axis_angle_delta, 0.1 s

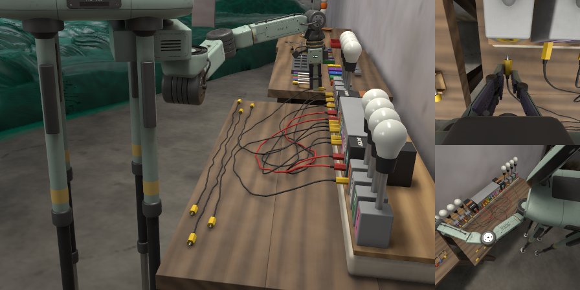R 797 306 99, 11 -5 -99, -40 -92 0, 14. Base. Camera -55 -1389 588, 25 90 -37, 97 -26 2

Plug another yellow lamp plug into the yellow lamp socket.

position: 0.5 -0.2 0.0; gripper: 0.0
base: 0.0 0.0 0.0
